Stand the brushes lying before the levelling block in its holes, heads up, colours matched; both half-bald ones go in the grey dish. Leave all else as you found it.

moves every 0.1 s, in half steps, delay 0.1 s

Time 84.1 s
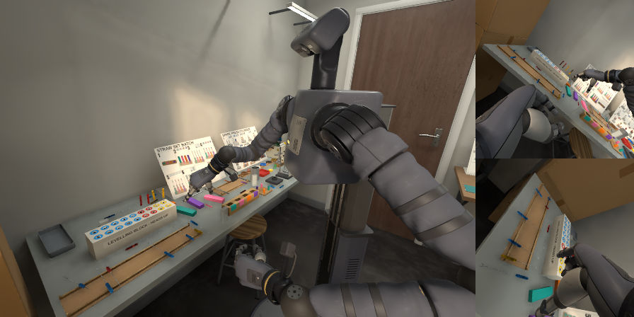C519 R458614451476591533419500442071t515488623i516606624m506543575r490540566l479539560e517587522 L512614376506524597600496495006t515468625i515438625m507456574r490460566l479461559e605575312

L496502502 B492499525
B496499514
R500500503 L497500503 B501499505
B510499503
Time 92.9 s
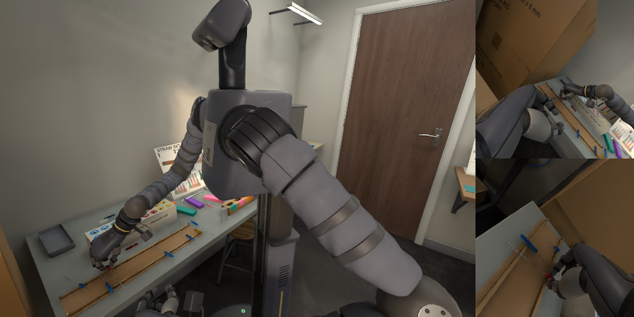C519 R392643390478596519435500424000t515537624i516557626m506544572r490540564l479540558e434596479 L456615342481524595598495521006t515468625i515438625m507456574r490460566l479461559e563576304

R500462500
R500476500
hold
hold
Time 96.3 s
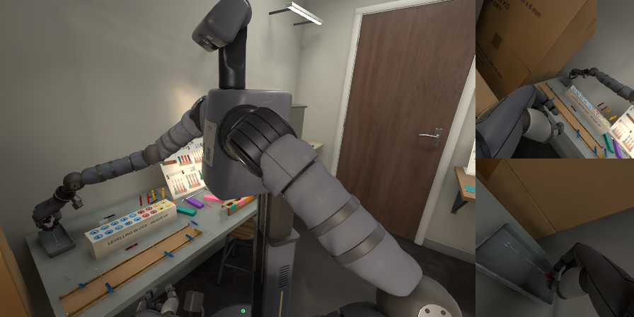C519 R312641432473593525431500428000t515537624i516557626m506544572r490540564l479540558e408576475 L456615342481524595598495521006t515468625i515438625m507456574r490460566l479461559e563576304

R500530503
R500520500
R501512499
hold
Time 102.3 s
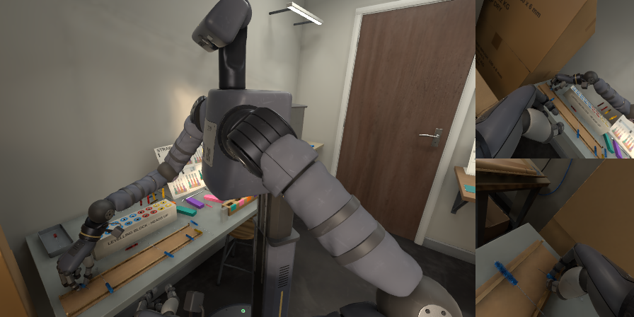C519 R381647374497600502453500411000t515535624i516557626m507544572r490540564l479540558e423593469 L456615342481524595598495521006t515468625i515438625m507456574r490460566l479461559e563576304

hold
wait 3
R500496500
R500490500
R500482500
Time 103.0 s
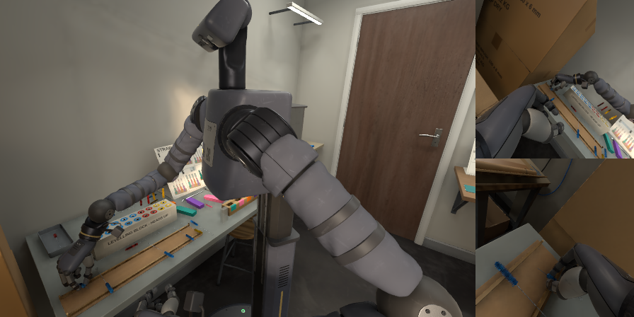C519 R381645374497600501454500411000t515535624i516557626m507544572r490540564l479540558e423593469 L456615342481524595598495521006t515468625i515438625m507456574r490460566l479461559e563576304

R500474500
R500466500
R500464500
R500476500
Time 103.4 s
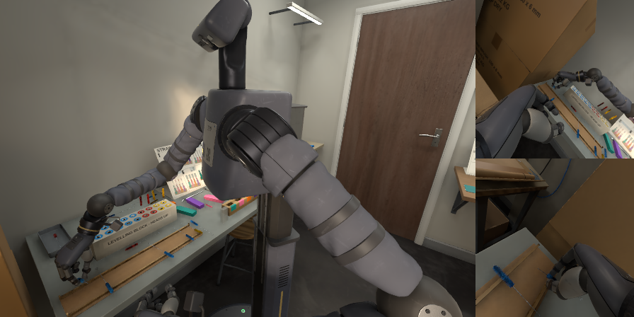C519 R381639374497600501453500412000t515535624i516557626m507544572r490540564l479540558e421591470 L456615342481524595598495521006t515468625i515438625m507456574r490460566l479461559e563576304

hold
hold
hold
R485482513
R464466529
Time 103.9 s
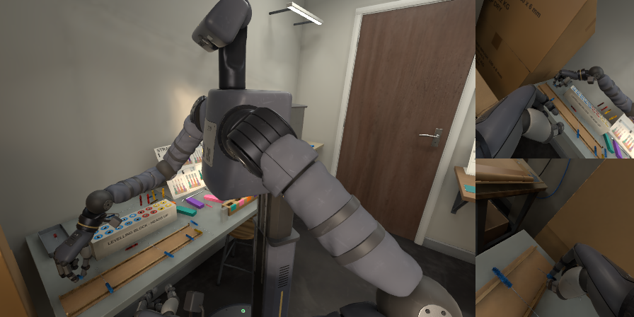C519 R381638374497600502454500411000t515535624i516557626m507544572r490540564l479540558e421591471 L456615342481524595598495521006t515468625i515438625m507456574r490460566l479461559e563576304

R436466550500504500500e473464532
R417478567501506501500
R406488576503508503500
R405496578503508503500
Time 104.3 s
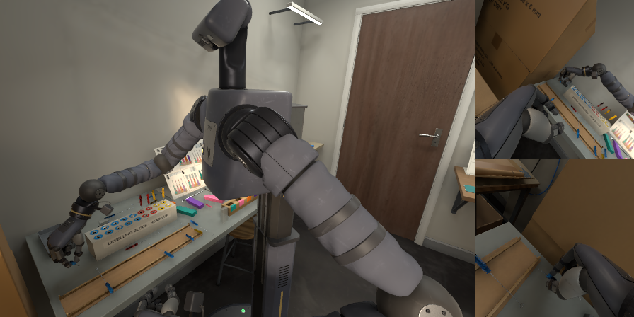C519 R367632386496600502451500413000t515535624i516557626m507544572r490540564l479540558e415583478 L456615342481524595598495521006t515468625i515438625m507456574r490460566l479461559e563576304

R405498578503510503500
R406502576503512506500
R405504578504512507500
R406510576504512507500
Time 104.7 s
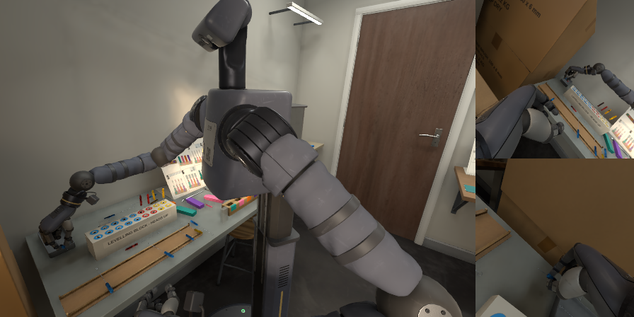C519 R346632402493600505444501417000t515535624i516557626m507544572r490540564l479540558e412578481 L456615342481524595598495521006t515468625i515438625m507456574r490460566l479461559e563576304

R411512570503512506500
R425518561503510506500
R447522544502506504500
R470526526502504504500
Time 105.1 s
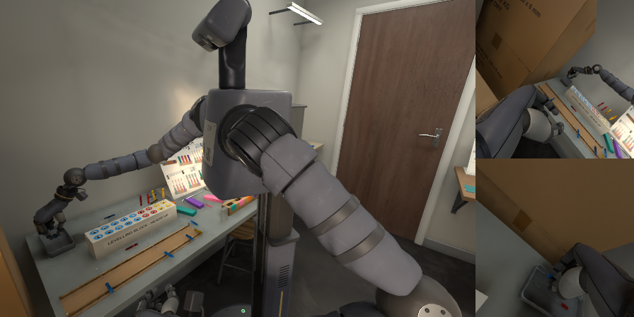C519 R328635417491599508438500422000t515535624i516557626m507544572r490540564l479540558e409576479 L456615342481524595598495521006t515468625i515438625m507456574r490460566l479461559e563576304

R488516510
R497506503
R500500500
hold
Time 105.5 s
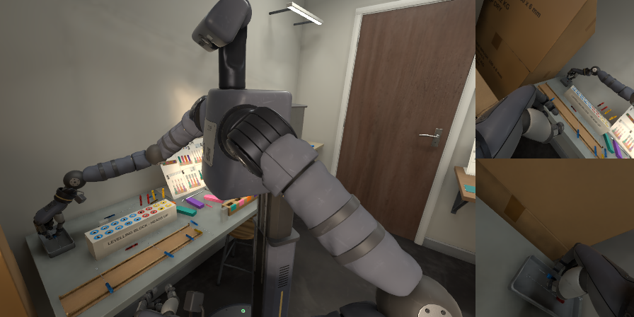C519 R326638419489599509437500422000t515535624i516557626m507544572r490540564l479540558e409576478 L456615342481524595598495521006t515468625i515438625m507456574r490460566l479461559e563576304

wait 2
R501518501
R503534503
R504538501
R501530499
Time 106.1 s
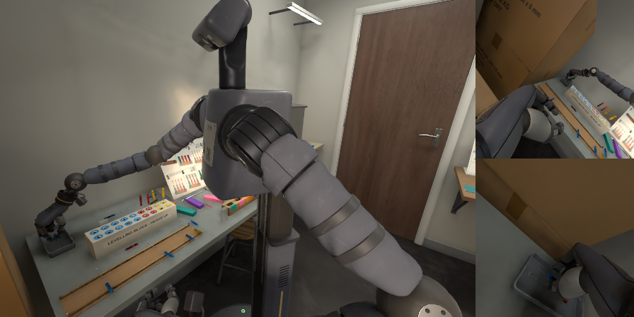C519 R326643419489599509437500422000t515535624i516557626m507544572r490540564l479540558e410578477 L456615342481524595598495521006t515468625i515438625m507456574r490460566l479461559e563576304

R501522499
R501512501
hold
R500502500
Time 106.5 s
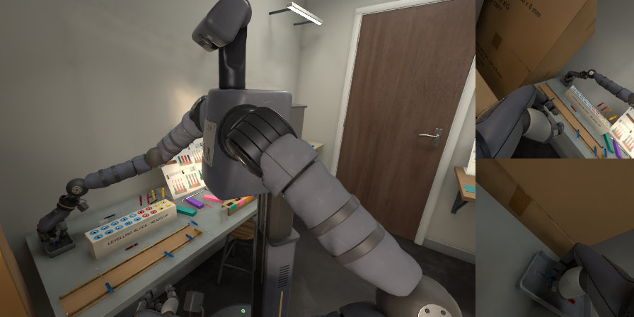C519 R326646419489599508437500422000t515535624i516557626m507544572r490540564l479540558e410579475 L456615342481524595598495521006t515468625i515438625m507456574r490460566l479461559e563576304

hold
hold
hold
Rt500501500i500499500
Rt500499500i500501500
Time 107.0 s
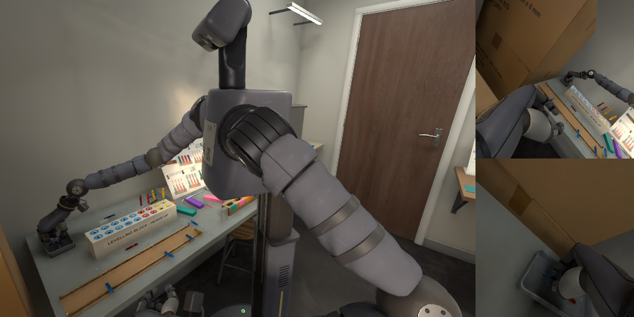C519 R326646419489599509437500422000t515535624i516557626m507544572r490540564l479540558e410579475 L456615342481524595598495521006t515468625i515438625m507456574r490460566l479461559e563576304

Rt500498500i500502500
Rt500496500i500504500
Rt500495500i499505500
Rt500498500i499505500m500500501r500500501l500500501
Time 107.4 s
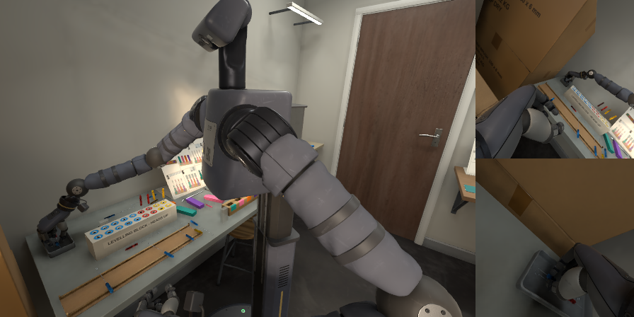C519 R326646419489599509437500422004t515532625i516559626m507544572r490540564l479540558e410579475 L456615342481524595598495521006t515468625i515438625m507456574r490460566l479461559e563576304

Ri499502499m500500502
Ri500501499r500500502
Rl500500501
hold
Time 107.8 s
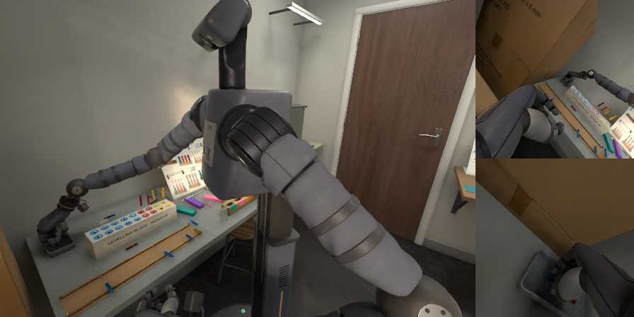C519 R326646419489599509437500422007t515531625i515562625m507544574r490540566l479539559e410579475 L456615342481524595598495521006t515468625i515438625m507456574r490460566l479461559e563576304

hold
R500496500i500499500
R500478500
R499454501 L499500499
R499428501 L499498499
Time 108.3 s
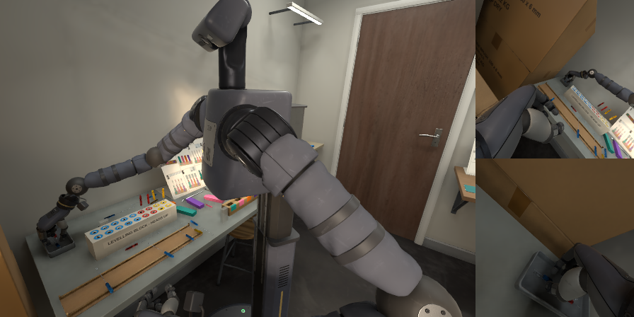C519 R326642419489599509437500422006t515531625i515561625m507544574r490540566l479540559e410578477 L456615342481524595598495521006t515468625i515438625m507456574r490460566l479461559e563576304

R500410500i500501500 L497498500501502501500
R500404500 L500500500
R500412500 L503502500500500500500
R501432499e488472516 L503500500499498499500
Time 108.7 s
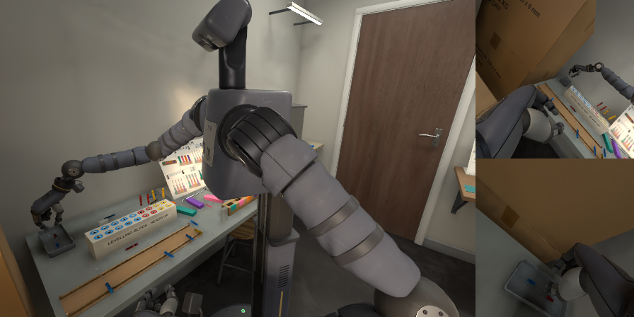C519 R326623419489599509437500422007t515531625i516562625m507544574r490540566l479540559e408572483 L456615342482523595598496520006t515468625i515438625m507456574r490460566l479461559e562576304

R500452500 L500500500
R500478500
hold
hold
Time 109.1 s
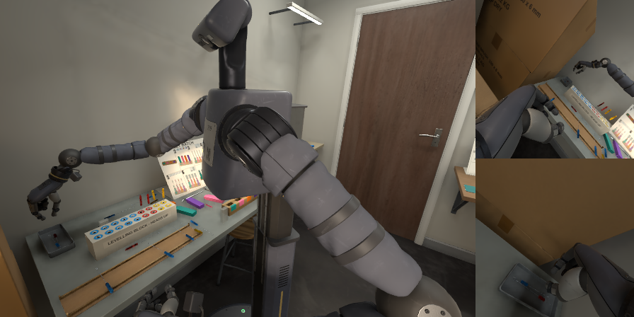C519 R326616419489599509437500422007t515531625i516562625m507544574r490540566l479540559e407569484 L456615342481524595598495521006t515468625i515438625m507456574r490460566l479461559e562576304

hold
B499500500
B491500500
B477500500
R506496503 B462500500
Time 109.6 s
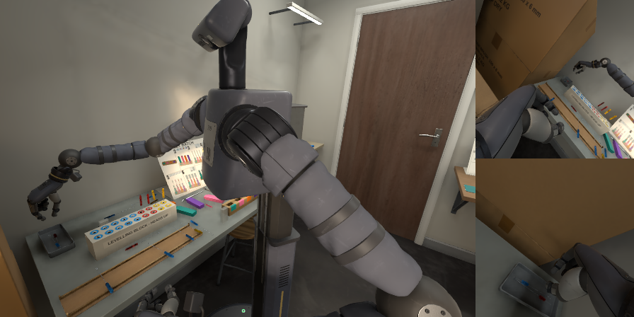C519 R329618420490599509437500422007t515531625i516562625m507544574r490540566l479540559e411569486 L458615343481524595598495521006t515468625i515438625m507456574r490460566l479461559e566576306

B451500500
B447500500
B449500500
B458500500
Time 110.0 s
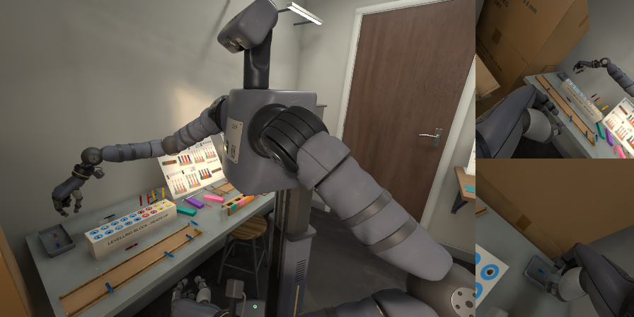C519 R351616429489599508437499422007t515531625i516562625m507544574r490540566l479540559e431569493 L480614351481524595598496521006t515468625i515438625m507456574r490460566l479461559e586576313

B473500500
B489500500
hold
hold
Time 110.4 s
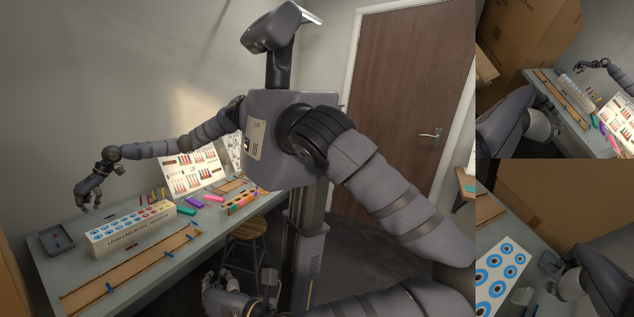C519 R358616431489599508437499422007t515531625i516562625m507544574r490540566l479540559e438569496 L487614354481524595598496521006t515468625i515438625m507456574r490460566l479461559e593576316

hold
hold
hold
hold
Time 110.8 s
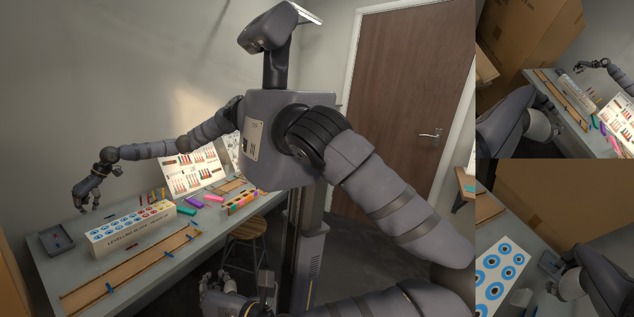C519 R357616431489599509437500422007t515531625i516562625m507544574r490540566l479540559e438569496 L486615354481524595598496521006t515468625i515438625m507456574r490460566l479461559e593576316

hold
R492508512500512497500
R489512523501524496500
R487514529503540494500
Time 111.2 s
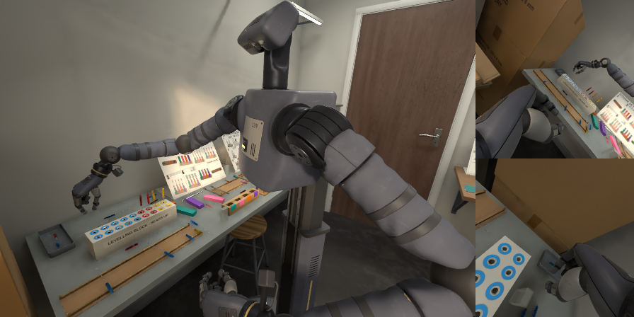C519 R356618432491599509433501426007t515531625i516562625m507544574r490540566l479540559e438569496 L486615354481524595598495521006t515468625i515438625m507456574r490460566l479461559e593576316

R484514526504552493500
R482514525504558493500
R484512523504560496500
R486510523504562498500
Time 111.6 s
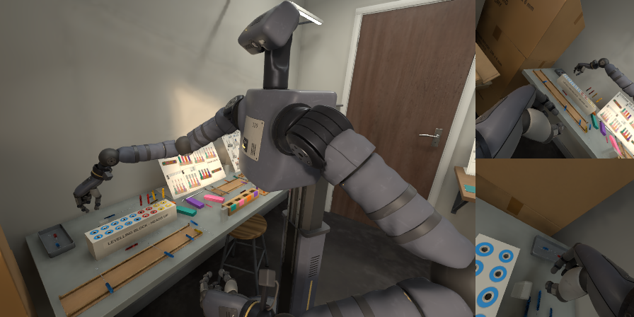C519 R353621438501599513410506456007t515531625i516562625m507544574r490540566l479540559e437571492 L486615354481524595598495521006t515468625i515438625m507456574r490460566l479461559e593576316

R488510522506564500500
R489510523504566501500
R489510523503566503500
R489512523503566506500
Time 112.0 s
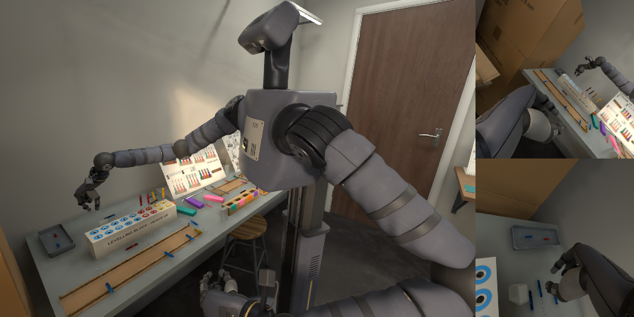C519 R351623443507599514400507503007t515531625i516562625m507544574r490540566l479540559e436573484 L486615354481524595598495521006t515468625i515438625m507456574r490460566l479461559e593576316

R491512521502564507500
R492514520500560508500
R495516520500554508500e491498466
R498520514500540506500
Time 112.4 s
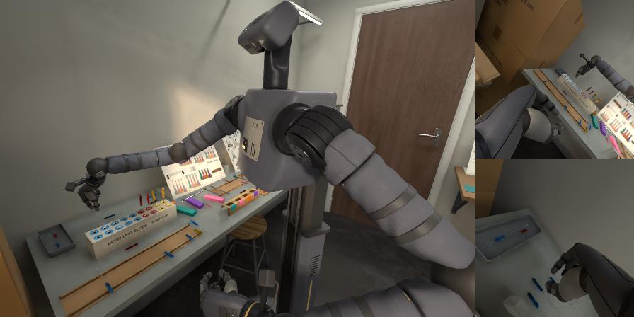C519 R349626448508599510412502547007t515531625i516562625m507544574r490540566l479540559e434574476 L486615354481524595598495521006t515468625i515438625m507456574r490460566l479461559e593576316

R499518510499526504500
R499512504
R500506503500504500500
R500500500
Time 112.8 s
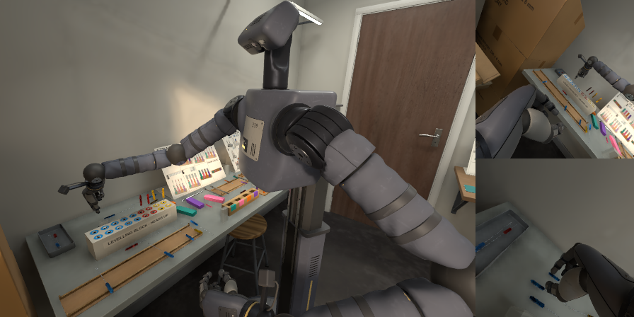C519 R348629450507599508421500561007t515531625i516562625m507544574r490540566l479540559e434574474 L486615354481524595598495521006t515468625i515438625m507456574r490460566l479461559e593576316

hold
R500504500
R501528501
R502554504500502500500
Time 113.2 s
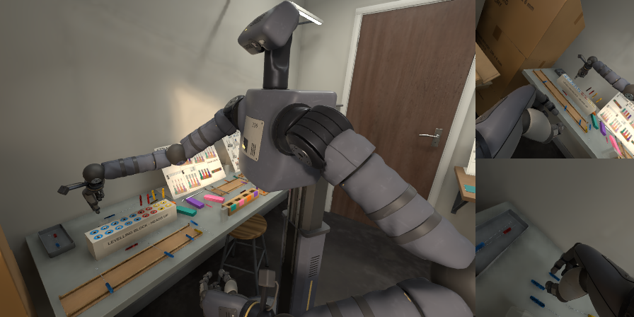C519 R348631450507599508421501561007t515531625i516562625m507544574r490540566l479540559e434575473 L486615354481524595598495521006t515468625i515438625m507456574r490460566l479461559e593576316

R503566506
R503564503
R503554503500500503500
R501542501
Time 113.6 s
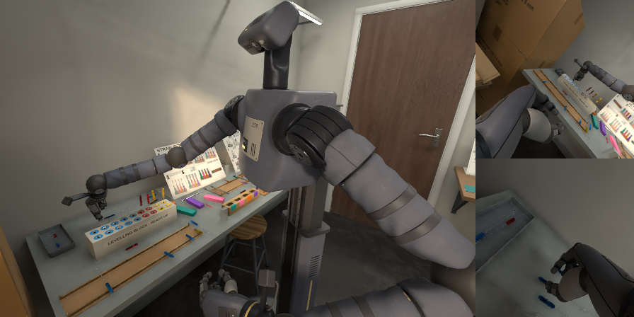C519 R349643451507599508421501562007t515531625i516562625m507544574r490540566l479540559e435577468 L486615354481524595598495521006t515468625i515438625m507456574r490460566l479461559e593576316

R501528501
R500516500
R500508500
hold
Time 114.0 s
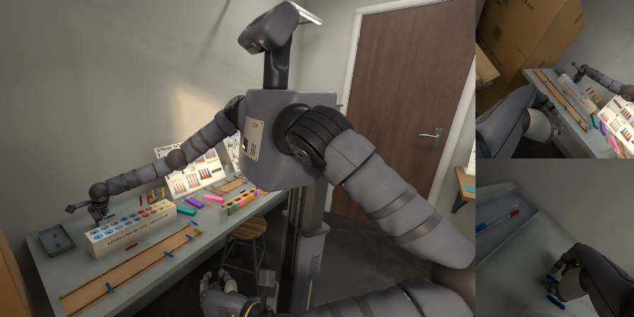C519 R349649451506599508421500562007t515531625i516562625m507544574r490540566l479540559e436578466 L486615354481524595598495521006t515468625i515438625m507456574r490460566l479461559e593576316

hold
Rt500506500i500496500
hold
Ri500496500
Ri500497500
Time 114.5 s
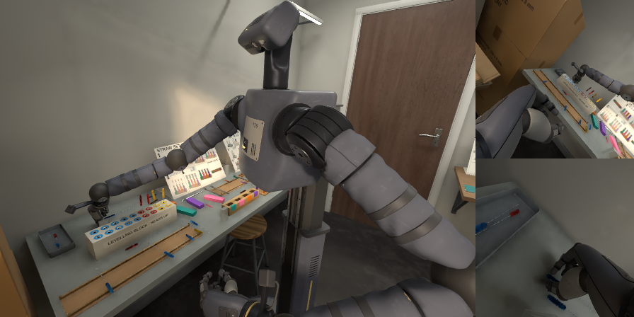C519 R349649451506599508421500562001t514535625i516559625m507544574r490540566l479540559e436578466 L486615354481524595598495521006t515468625i515438625m507456574r490460566l479461559e593576316

Rt501503499r500500499
Rm500500499l500500499
Rt501503499m500500498r500500498
R500502500i500498499l500500498
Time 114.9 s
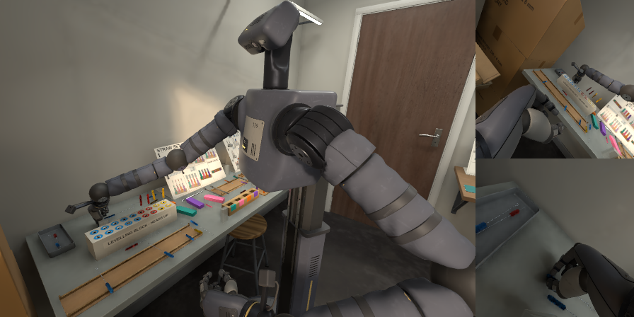C519 R349649451506599508421500562000t515537624i516558626m507544573r490540565l479540559e436578466 L486615354481524595598495521006t515468625i515438625m507456574r490460566l479461559e593576316

hold
hold
hold
hold
